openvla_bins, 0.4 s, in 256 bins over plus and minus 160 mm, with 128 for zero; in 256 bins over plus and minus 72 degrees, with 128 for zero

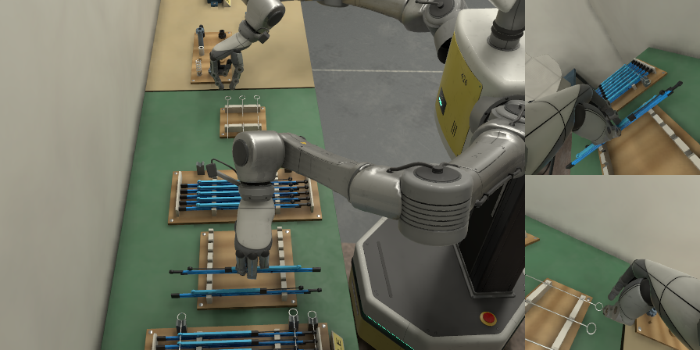R -98 -247 1583, -1 84 55, -100 -2 2, 4, tips 16 36 134, 17 65 136, 7 47 80, -11 43 72. L -28 177 1129, 0 70 72, 1 -72 70, 0, tips 17 -43 135, 26 -59 136, 6 -59 135, -11 -44 65. Base. Camera 1002, 0 -70 -71

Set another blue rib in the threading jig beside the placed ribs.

128 128 128 128 128 128 9 128 128 128 128 128 128 128 128 128 128 128 128 126 105 144 128 155 155 0 128 128 128 128 129 128 128 128 128 128 127 126 128 128 128
